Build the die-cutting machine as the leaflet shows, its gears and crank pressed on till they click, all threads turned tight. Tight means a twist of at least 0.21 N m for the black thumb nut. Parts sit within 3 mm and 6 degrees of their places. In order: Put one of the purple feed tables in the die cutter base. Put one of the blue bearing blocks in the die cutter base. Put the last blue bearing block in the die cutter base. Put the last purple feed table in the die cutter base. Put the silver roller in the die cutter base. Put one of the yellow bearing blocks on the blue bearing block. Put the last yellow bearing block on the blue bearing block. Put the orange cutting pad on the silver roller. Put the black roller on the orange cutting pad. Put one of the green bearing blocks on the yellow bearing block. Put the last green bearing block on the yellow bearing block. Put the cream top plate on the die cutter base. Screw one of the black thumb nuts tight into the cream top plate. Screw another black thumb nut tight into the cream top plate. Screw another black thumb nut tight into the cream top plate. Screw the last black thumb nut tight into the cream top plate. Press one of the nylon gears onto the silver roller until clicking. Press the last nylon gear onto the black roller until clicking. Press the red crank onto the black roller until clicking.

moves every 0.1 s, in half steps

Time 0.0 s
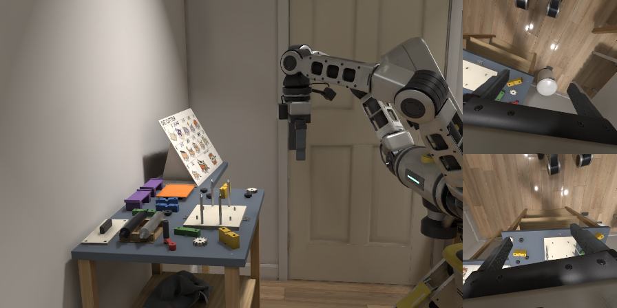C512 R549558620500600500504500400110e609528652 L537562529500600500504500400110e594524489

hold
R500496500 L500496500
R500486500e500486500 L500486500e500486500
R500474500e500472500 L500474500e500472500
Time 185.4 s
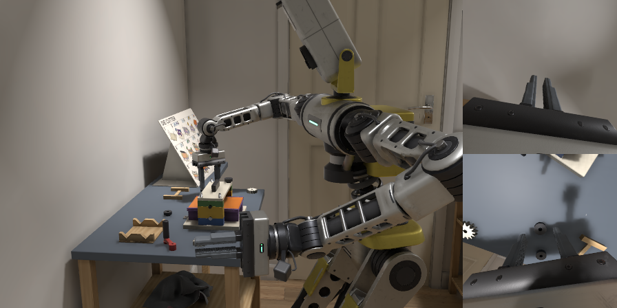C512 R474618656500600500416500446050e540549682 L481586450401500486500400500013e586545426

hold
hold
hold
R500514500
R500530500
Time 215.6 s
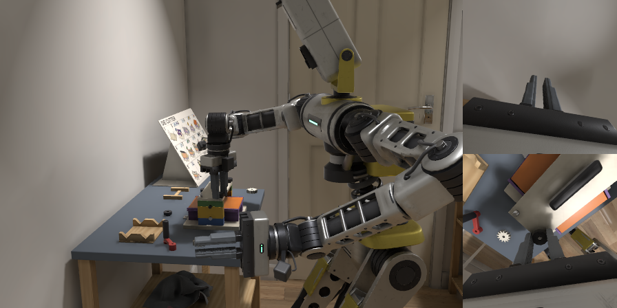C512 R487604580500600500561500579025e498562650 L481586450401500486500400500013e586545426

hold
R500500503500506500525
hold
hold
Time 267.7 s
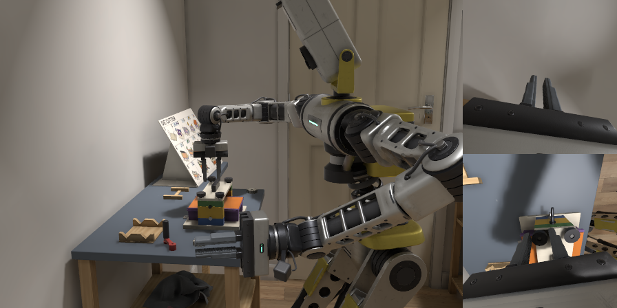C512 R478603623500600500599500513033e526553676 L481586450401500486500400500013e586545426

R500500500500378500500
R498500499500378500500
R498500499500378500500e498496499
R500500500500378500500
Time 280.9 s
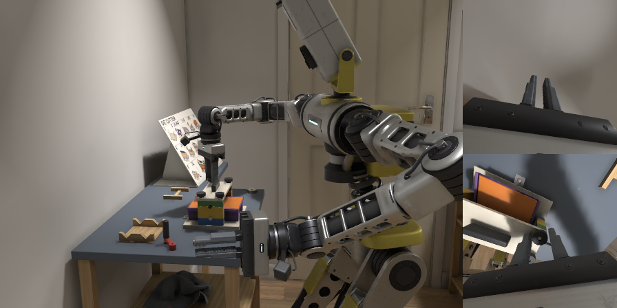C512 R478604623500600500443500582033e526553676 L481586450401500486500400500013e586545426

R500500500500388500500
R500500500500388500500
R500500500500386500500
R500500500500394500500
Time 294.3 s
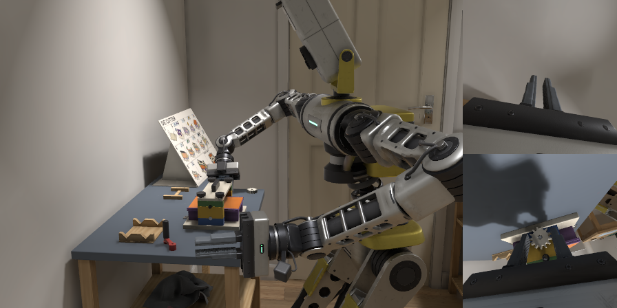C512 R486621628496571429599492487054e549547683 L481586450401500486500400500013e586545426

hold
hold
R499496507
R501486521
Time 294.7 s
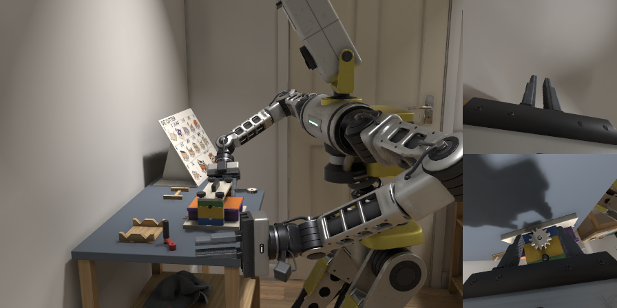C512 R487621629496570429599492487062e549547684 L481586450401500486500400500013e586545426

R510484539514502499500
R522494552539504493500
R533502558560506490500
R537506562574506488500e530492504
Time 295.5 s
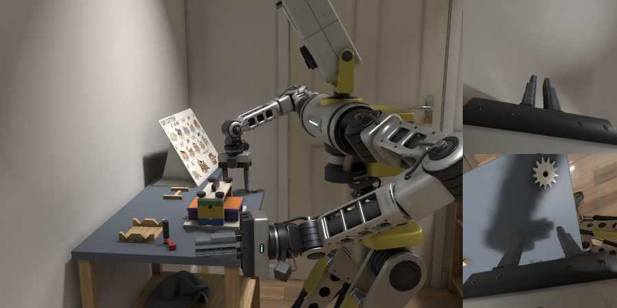C512 R500620652507600503596494473062e556543684 L481586450401500486500400500013e586545426

R542494563580504485500
R543492561579504482500
R540490556571502483500
R530492543555500486500
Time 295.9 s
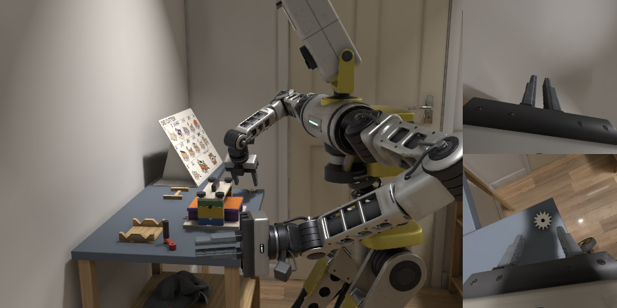C512 R508618665518582555595500469062e546547683 L481586450401500486500400500013e586545426

R521494525537500489500
R510498510
R503500503
hold
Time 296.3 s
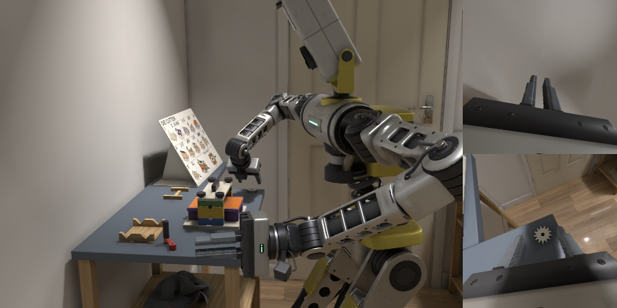C512 R511617669522571567595500469062e542550682 L481586450401500486500400500013e586545426

hold
hold
hold
R502502501
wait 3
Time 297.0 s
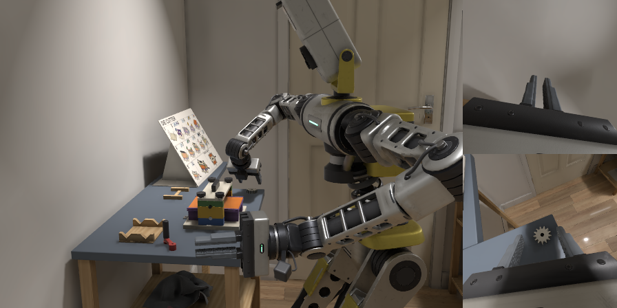C512 R511617669522571567595500469062e542550682 L481586450401500486500400500013e586545426

R502514504500504500500
R505528509500506500500
R505536512500504500500
R507534511500504500500
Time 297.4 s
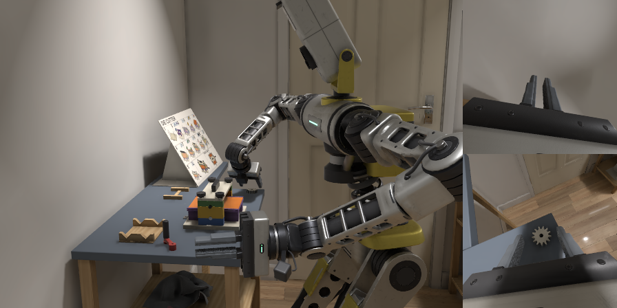C512 R512622670524571567594500466062e542551682 L481586450401500486500400500013e586545426

R505528509
R502520507
R502510504
hold
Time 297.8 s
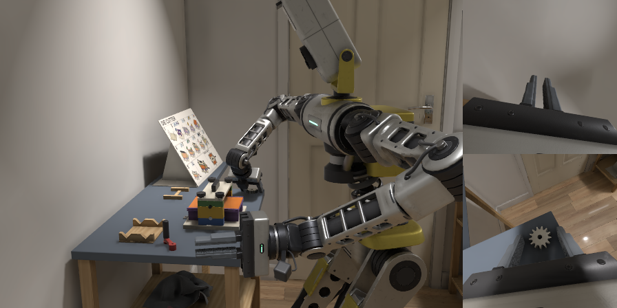C512 R513627672525571566594500465062e541551682 L481586450401500486500400500013e586545426

R500500500
hold
R500500500500500500460
R500500500500500500460
R500500500500500500460
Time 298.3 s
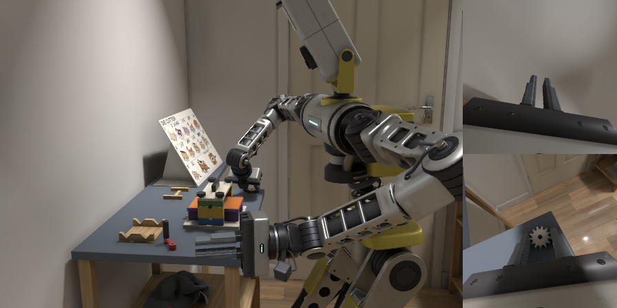C512 R513627672525571566594500465039e541551682 L481586450401500486500400500013e586545426

R500500500500500500490
R498496499500500500490
R498476496497500500490
R493458489487500503500
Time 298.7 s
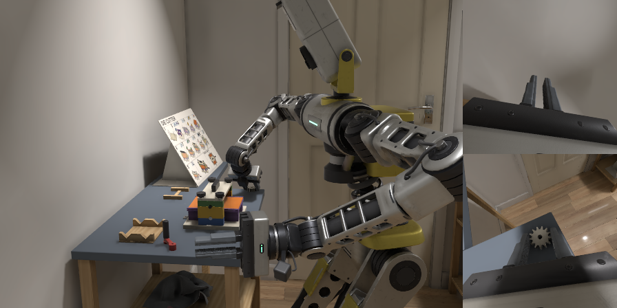C512 R512624671524572565594500465039e542551682 L481586450401500486500400500013e586545426

R477462471460500511500
R461478447430500515500
R452488432415498518500e565470509
R448490424409498519500e560482505
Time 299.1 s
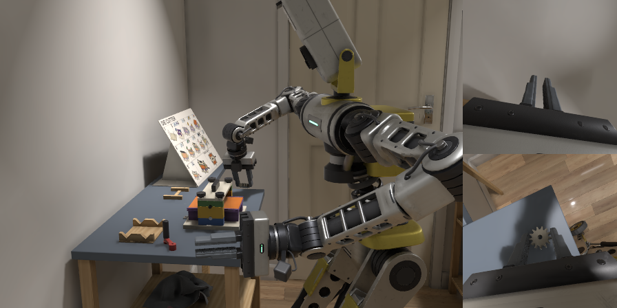C512 R504619660514597522594493468039e553544684 L481586450401500486500400500013e586545426

R448490424408496518500e544496503
R448486424408494518500
R447480426408494518500
R451476431412492516500
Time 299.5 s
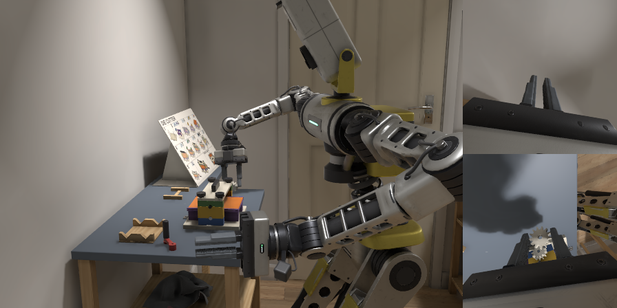C512 R493615644503590457597487479039e559543684 L482586450401500486500400500013e586545426

R457478442425492513500
R466482456441494511500
R481490476467498506500
hold
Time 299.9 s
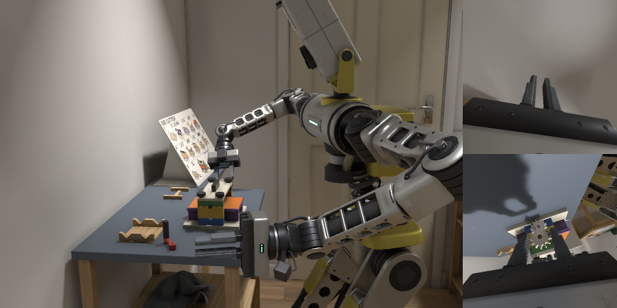C512 R487612637499570429598488487039e554545684 L481586450401500486500400500013e586545426

hold
hold
R500500490501500498500
R499498479501500496500
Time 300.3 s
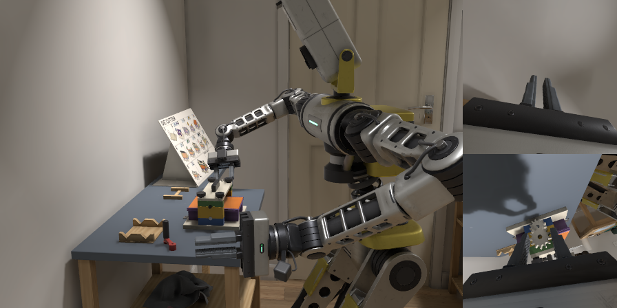C512 R488612635500570429598487486039e554545684 L481586450401500486500400500013e586545426

R497496475
R497496479
R498498480
R498498483
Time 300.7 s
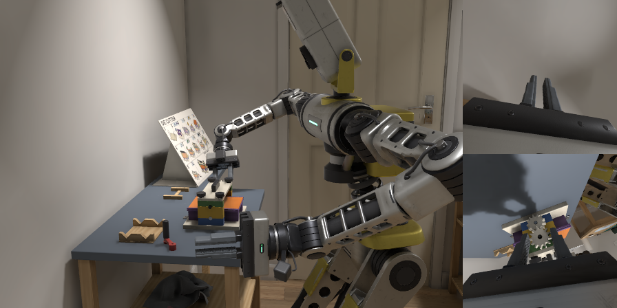C512 R487611631500571429598486487039e552546684 L481586450401500486500400500013e586545426

R498498483
R498500483
R498500483 L500500500
R498498480
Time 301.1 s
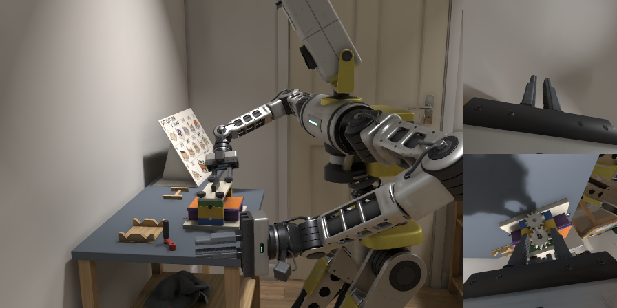C512 R486612628500571430598486486039e551546684 L481586450401500486500400500013e586545426

R500498487
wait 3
R501500493
R499500489
R500498484
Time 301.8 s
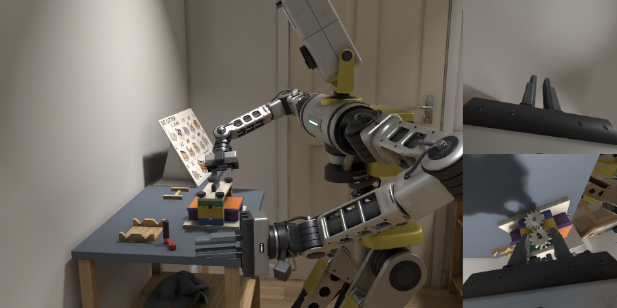C512 R486612627500571429598486486039e551546684 L481586450401500486500400500013e586545426

R500498482
R499498476
R497498475
hold
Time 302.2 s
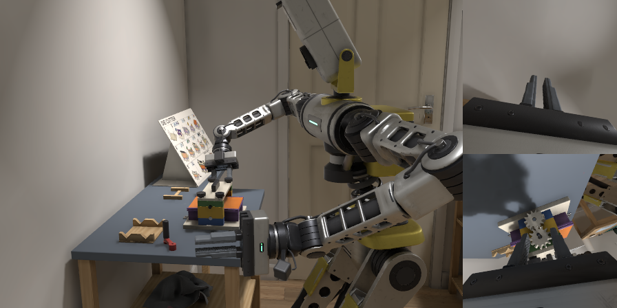C512 R486612627500572430598486486039e550546684 L481586450401500486500400500013e586545426

R499498473 L501502496
hold
hold
R500498482
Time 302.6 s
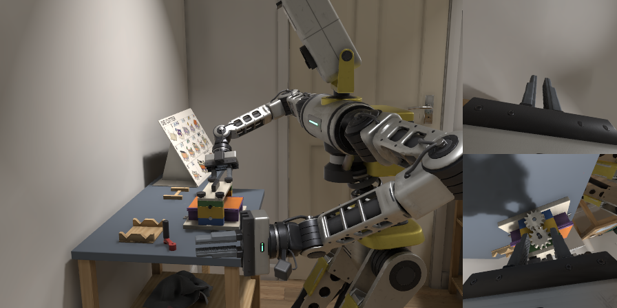C512 R486612627500572430598486486039e550546684 L482586450401500486500400500013e586545426

R501498493 L497502497
R503498503 L498502499
R502498510
R502498510
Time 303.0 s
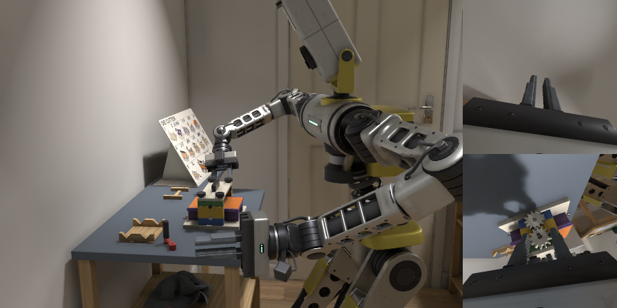C512 R486612627500571429598486486039e551546683 L481586450401500486500400500013e586545426

hold
hold
R502498507500498500510
R502498507500498500509
hold
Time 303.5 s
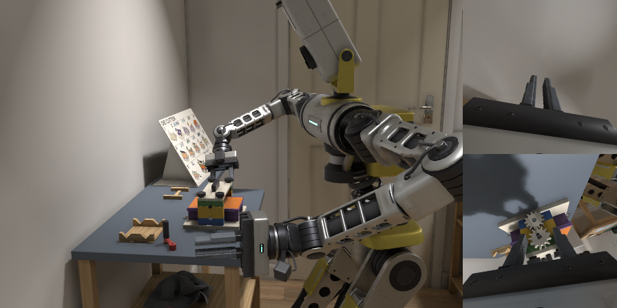C512 R487612628501571430598486487048e551546684 L481586450401500486500400500013e586545426

hold
R500494510
R501484524
R502460530
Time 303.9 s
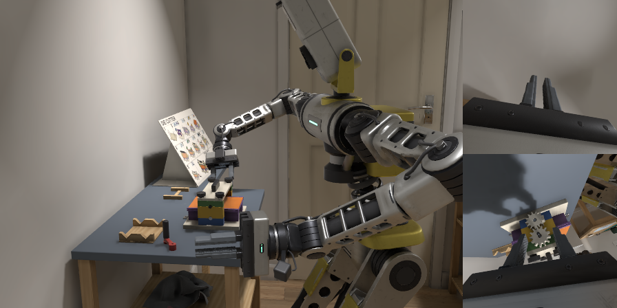C512 R487610631501571429598486487048e552545684 L481586450401500486500400500013e586545426

R500428518
R496420486508496499500
R491438448521490497500
R483466419531486497500
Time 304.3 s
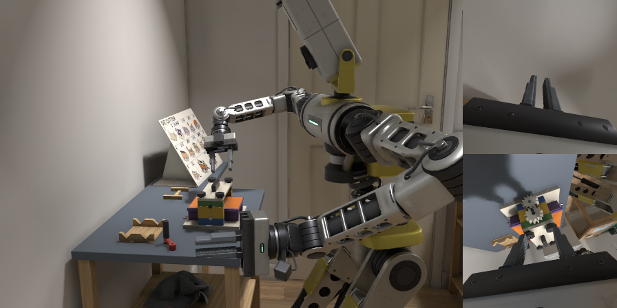C512 R486596628504576435598486489048e553545684 L482586450401500486500400500013e586545426

R479488405538484498500
R477500401540482499500e380510469 Le502500501
R476502400540482502500e367502453
R476502400540482505500e363494434
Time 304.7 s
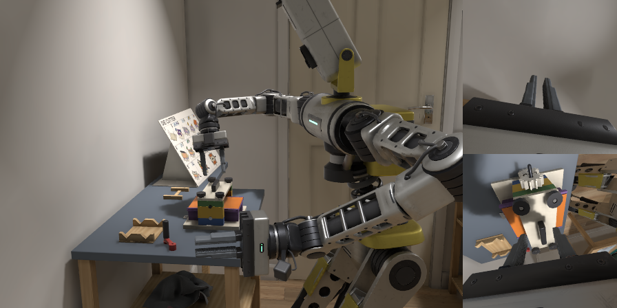C512 R481594608511591460599487498048e528546678 L481586450401500486500400500013e586545426

R477502401540480505500
R476500400539480506500
R474500399539480509500
R473500400541480510500
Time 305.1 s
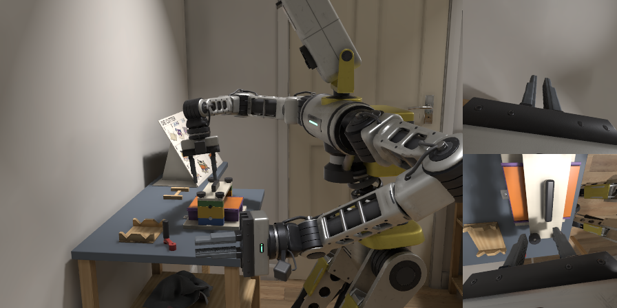C512 R475594587511599490599490509048e501544657 L481586450401500486500400500013e586545426

R473498400540478512500
R473496400538478513500
R474496399537478515500e458466344
R473496398536476516500e478456334
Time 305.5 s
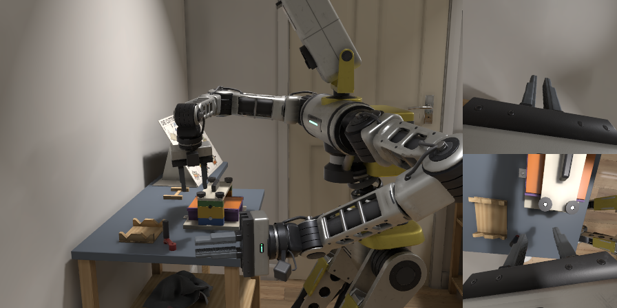C512 R469594565501598521597494522048e486538624 L481586450401500486500400500013e586545426

R470496398537476518500e502448331
R469500399536476519500e520466330
R469512402533476519500e534498339
R475540417527478517500
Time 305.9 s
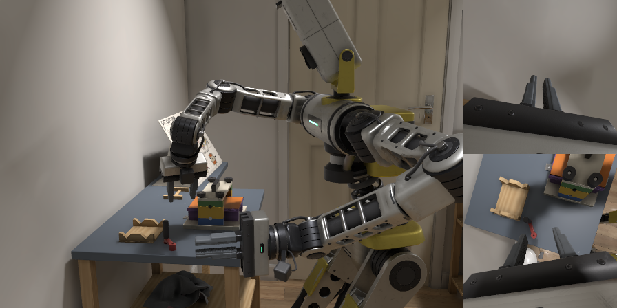C512 R462594544484588545593498538048e489532588 L481586450401500486500400500013e586545426

R481572441518484512500
R489584466509490508500
R496574486e509554474
R500550497e501536493
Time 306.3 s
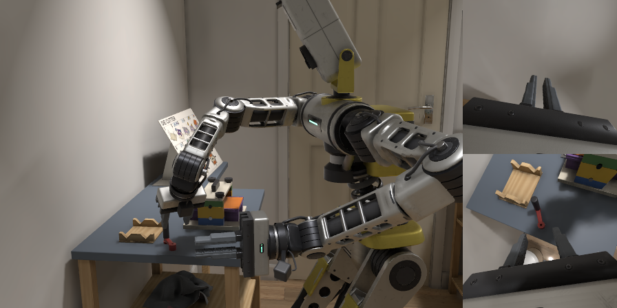C512 R459609536475582552590499544048e494543573 L481586450401500486500400500013e586545426

R500524500e499516502
R500506500e497506503
Re497502503
hold
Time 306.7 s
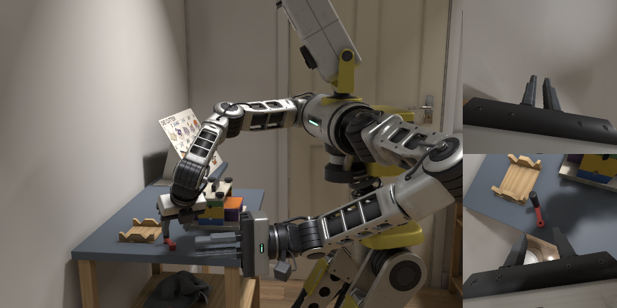C512 R459612536475582551589500545048e493546573 L481586450401500486500400500013e586545426

R498508506500500500494
R494524516500498500500
R491534524500496500500
R487540528
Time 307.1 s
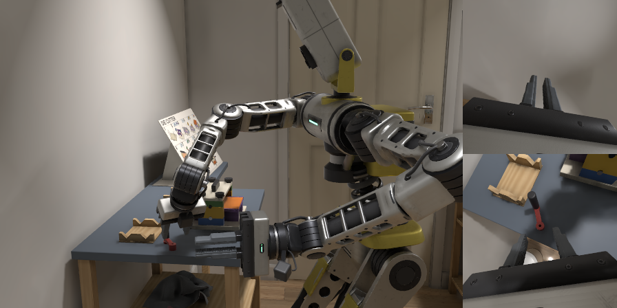C512 R458616539474582551589500546048e492547576 L481586450401500486500400500013e586545426

R488540527
R487540525
R489534520
R493526515
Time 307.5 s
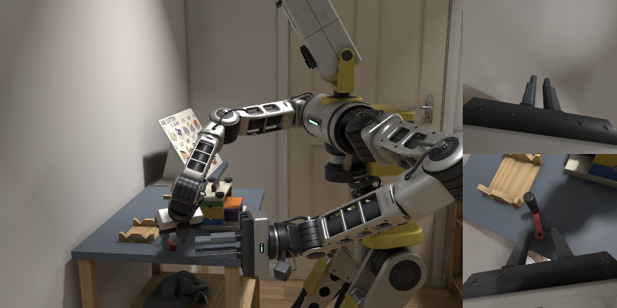C512 R456624543474582551589500546042e491551579 L481586450401500486500400500013e586545426

R495514509
R497506503
hold
R500500500
hold
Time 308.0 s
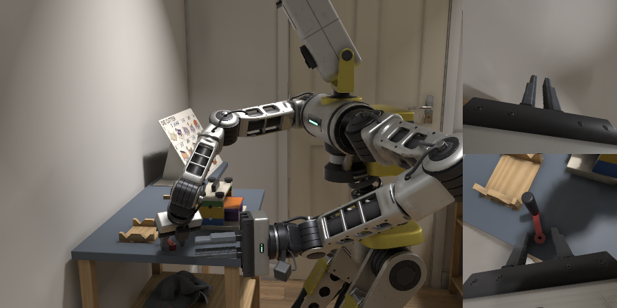C512 R455626545474582551589500546042e491552580 L481586450401500486500400500013e586545426

R500500500500500500460
R500500500500500500460
R500500500500500500473
hold
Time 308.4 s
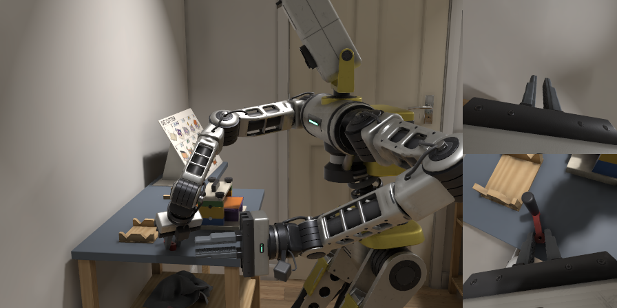C512 R455626545474582551589500546019e491552580 L481586450401500486500400500013e586545426

R500486500
R500464500
R502436504498500499500
R504412511497502497500
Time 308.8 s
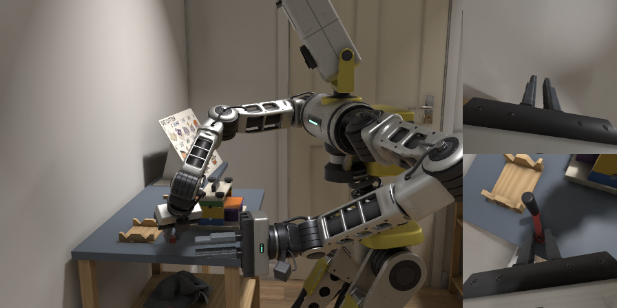C512 R455621545473582551589500546019e489547582 L481586450401500486500400500013e586545426

R508400522491504495500
R513402534485508493500
R518412551479510488500 L500500500
R525424567473514486500
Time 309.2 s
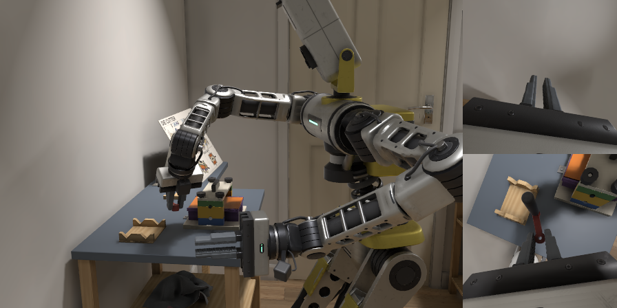C512 R458599552480588542591500543019e486534597 L481586450401500486500400500013e586545426

R531442579466516485500
R534460588460518483500
R535476593458518481500
R535486596456518482500
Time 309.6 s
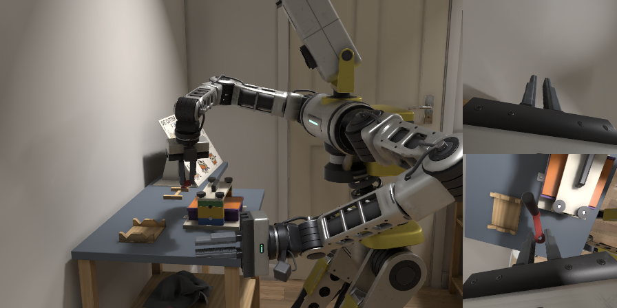C512 R465589570493598517595501531019e489530630 L481586450401500486500400500013e586545426

R537494597453520485500
R535496596453520488500
R535496596455518489500
R532494596454518490500
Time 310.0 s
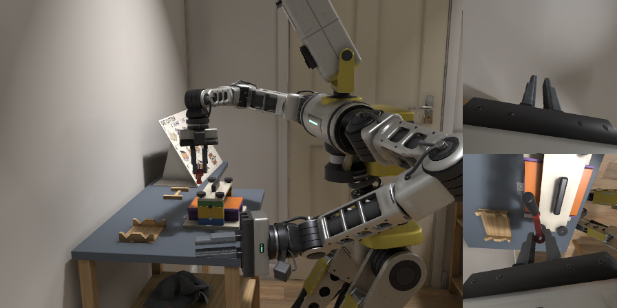C512 R473587591502599483598501517019e507538663 L481586450401500486500400500013e586545426

R532492596452518492500
R531490598454518493500
R529490597453520495500
R528490595453520498500
